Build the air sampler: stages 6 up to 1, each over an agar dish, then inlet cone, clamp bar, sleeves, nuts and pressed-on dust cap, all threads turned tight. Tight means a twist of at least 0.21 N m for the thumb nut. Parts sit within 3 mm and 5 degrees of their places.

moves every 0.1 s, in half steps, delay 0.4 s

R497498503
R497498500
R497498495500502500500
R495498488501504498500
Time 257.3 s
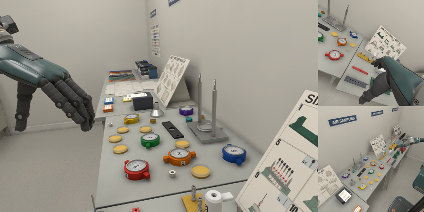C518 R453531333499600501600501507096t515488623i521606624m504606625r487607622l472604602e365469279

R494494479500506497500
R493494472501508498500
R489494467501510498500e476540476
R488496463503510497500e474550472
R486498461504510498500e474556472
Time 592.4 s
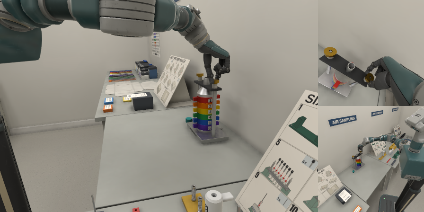C518 R546535431500600500598500521007t503531625i527559626m506546582r490540574l478540566e486484350

hold
Rt510497500i496504500
Rt509494500i497506500
Rt504493500i499507500
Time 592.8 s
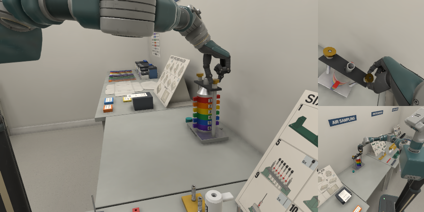C518 R547536431500600500598500521012t507528625i520564626m506546582r490540574l478540566e486484349

Rt495496500i505503500
Rt486502500i513498500
Rt482507500i517493500
Rt486510500i513491500
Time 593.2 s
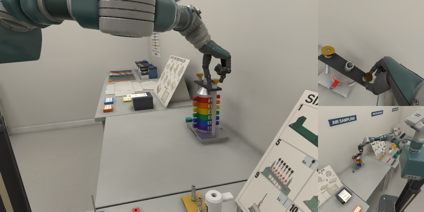C518 R547535430500600500598500520018t515524624i515568626m506546582r490540574l478540566e486484349

Rt496511500i504490499
Rt508515500i495486497
Rt514517499i491483495
Rt516511500i492487496
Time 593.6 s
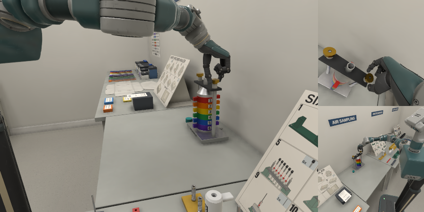C518 R547535431500600500598500520016t500525625i529566626m506546582r490540574l478540566e486484350

Rt515510499
Rt515510498i492488495
Rt515512497i492487494
Rt515513496i492487494
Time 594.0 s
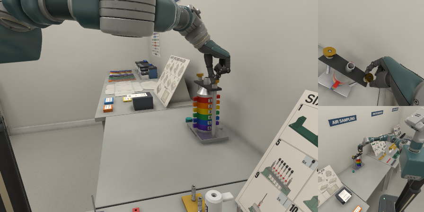C518 R547535431500600500598500520003t500534625i530558625m506546582r490540574l478540566e486484350

Rt515515495i492487494
Rt516516494i493486494
hold
Rt515518495
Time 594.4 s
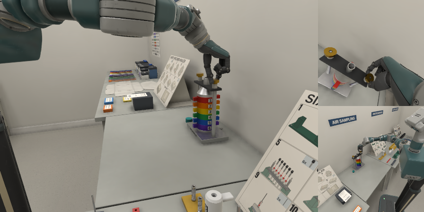C518 R547535431500600500598500521008t503530625i526560626m506546582r490540574l478540566e486484350

Rt510498501i496503500
Rt510495501i496506500
Rt509494501i496506500
Rt500496500i502504500
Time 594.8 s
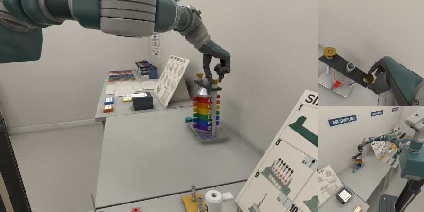C518 R547536431500600500598500521012t506528624i518564626m506546582r490540574l478540566e486484350

Rt490499500i510500500
Rt483505500i516495500
Rt483509500i516492500
Rt491510500i508491500
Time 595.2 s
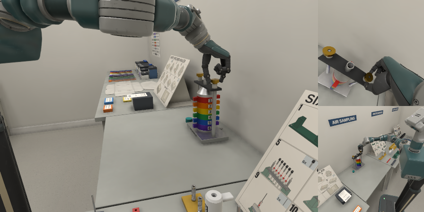C518 R547535430500600500598500520020t516523625i514570626m506546582r490540574l478540566e486484349

Rt504513500i499487498
Rt513517499i492483496
Rt514517498i491483494
Rt515511499i492488495
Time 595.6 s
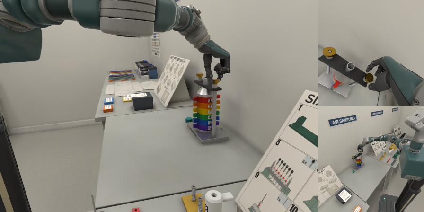C518 R547535431500600500598500520013t498527625i532565626m506546582r490540574l478540566e486484350

Ri492488495
Rt516511498i492488495
Rt515513496i492488494
Rt515514495i492487494
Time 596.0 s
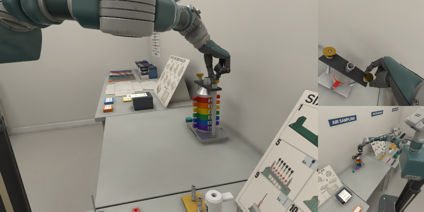C518 R547535431500600500598500520003t500534625i530558626m506546582r490540574l478540566e486484350

Rt516515495i493487494
Ri494485494
Rt515517495
Rt514518495
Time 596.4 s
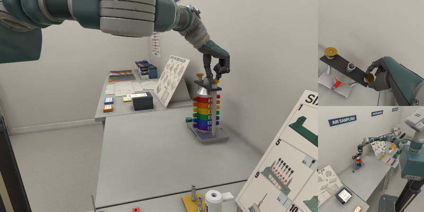C518 R546536431500600500598500521008t504530625i526561626m506546582r490540574l478540566e487484350

Rt509496500i497504500
Rt508494500i497507500
Rt505494500i500506500
Rt495497500i507503500
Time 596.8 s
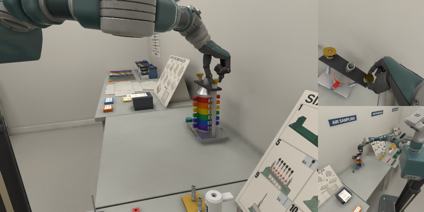C518 R547536431500600500598500521012t506528624i518564626m506546582r490540574l478540566e486484349

Rt487503500i514497500
Rt484508500i516493500
Rt488510500i511491500
Rt499512500i502489499
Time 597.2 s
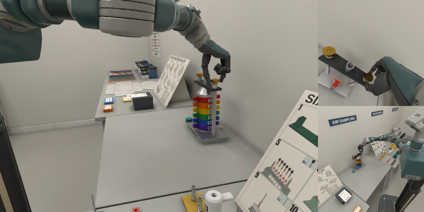C518 R547535431500600500598500520021t513522624i516570626m506546582r490540574l478540566e486484349

Rt509515500i493485497
Rt514517498i490482494
Rt515510500i492487496
Rt515510499i493488495
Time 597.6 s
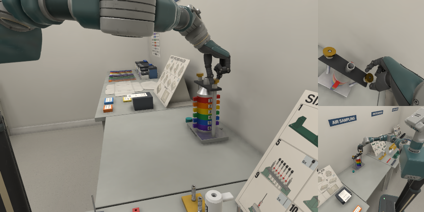C518 R547535431500600500598500520010t497529625i533563626m506546582r490540574l478540566e486484350

hold
Rt515511498i493488495
Ri493488495
Rt514513497
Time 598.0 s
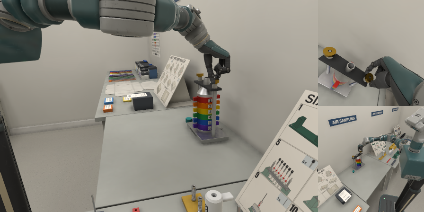C518 R547535431500600500598500520004t500533625i530558626m506546582r490540574l478540566e486484350

Ri493488495
hold
Rt513514497
Rt501498500i499504500
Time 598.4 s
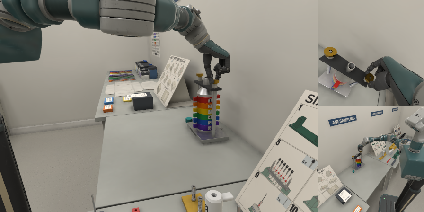C518 R546535431500600500598500521007t503531625i528559626m506546582r490540574l478540566e486484350

Rt499496500i502506500
Rt497496500
Rt496498500i504502500
Rt494501500i505499500
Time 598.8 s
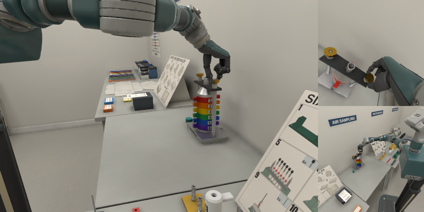C518 R547536431500600500598500521010t505529625i524562626m506546582r490540574l478540566e486484350

Rt493504500i506496500
Rt494505499i505495500
Rt500508499i501493499
Rt508513500i495488498
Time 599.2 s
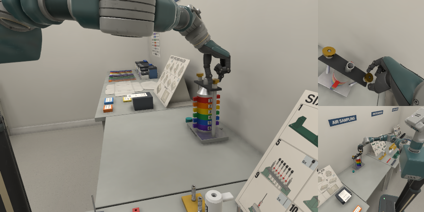C518 R547535431500600500598500520016t502525625i527567626m506546582r490540574l478540566e486484349

Rt514516499i491483495
Rt516510500i491487496
hold
Ri493488495
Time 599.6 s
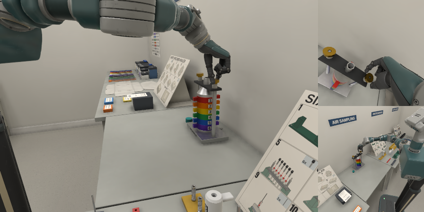C518 R547535431500600500598500520006t497532624i532561626m506546582r490540574l478540566e486484349

Ri495488495
Rt514511499
Ri494488496
Ri494488495
